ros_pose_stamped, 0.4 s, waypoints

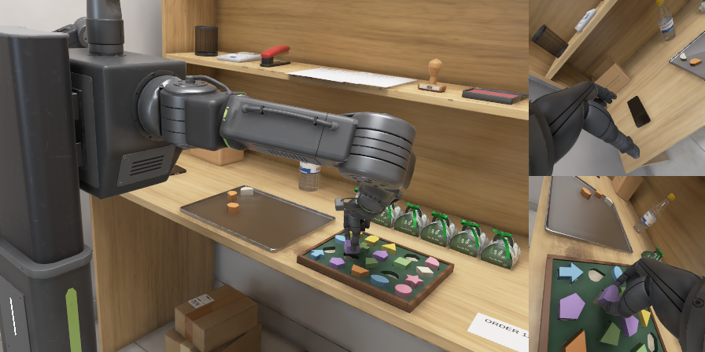R 448 -322 51, 0 0 -100, 67 74 0, 17, tips 13 18 105, 13 59 106, 5 37 55, -9 35 50, -18 34 45. L 361 413 282, 0 0 -100, -100 0 0, 81, tips 13 10 103, 18 -89 104, 3 -90 105, -11 -90 102, -24 -88 86. Base. Camera -454 -818 552, 72 61 -33, 66 -75 5
right_pose: {position: {x: 0.4479, y: -0.3222, z: 0.0510}, orientation: {x: -0.358, y: -0.934, z: 0.000, w: 0.000}}
right_gripper: {position: 0.0169}
right_thumb: {thumb_x: 0.0130, thumb_y: 0.0181, thumb_z: 0.1046}
right_index: {index_x: 0.0131, index_y: 0.0586, index_z: 0.1056}
right_middle: {middle_x: 0.0051, middle_y: 0.0367, middle_z: 0.0554}
right_ring: {ring_x: -0.0087, ring_y: 0.0348, ring_z: 0.0496}
right_little: {little_x: -0.0183, little_y: 0.0343, little_z: 0.0446}
left_pose: {position: {x: 0.3607, y: 0.4133, z: 0.2816}, orientation: {x: 0.707, y: -0.707, z: -0.001, w: 0.001}}
left_gripper: {position: 0.0806}
left_thumb: {thumb_x: 0.0127, thumb_y: 0.0104, thumb_z: 0.1033}
left_index: {index_x: 0.0177, index_y: -0.0890, index_z: 0.1043}
left_middle: {middle_x: 0.0034, middle_y: -0.0895, middle_z: 0.1052}
left_ring: {ring_x: -0.0105, ring_y: -0.0901, ring_z: 0.1021}
left_little: {little_x: -0.0236, little_y: -0.0879, little_z: 0.0857}
base: {forward: 0.0000, left: 0.0000, turn_left: 0.000}

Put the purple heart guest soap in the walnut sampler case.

right_pose: {position: {x: 0.4479, y: -0.3233, z: 0.0404}, orientation: {x: -0.366, y: -0.931, z: 0.000, w: 0.001}}
right_gripper: {position: 0.0020}
right_thumb: {thumb_x: 0.0137, thumb_y: 0.0254, thumb_z: 0.1034}
right_index: {index_x: 0.0138, index_y: 0.0514, index_z: 0.1043}
right_middle: {middle_x: 0.0051, middle_y: 0.0367, middle_z: 0.0553}
right_ring: {ring_x: -0.0088, ring_y: 0.0350, ring_z: 0.0495}
right_little: {little_x: -0.0180, little_y: 0.0338, little_z: 0.0448}
left_pose: {position: {x: 0.3605, y: 0.4131, z: 0.2817}, orientation: {x: 0.707, y: -0.707, z: 0.000, w: 0.002}}
base: {forward: -0.0001, left: -0.0001, turn_left: 0.000}
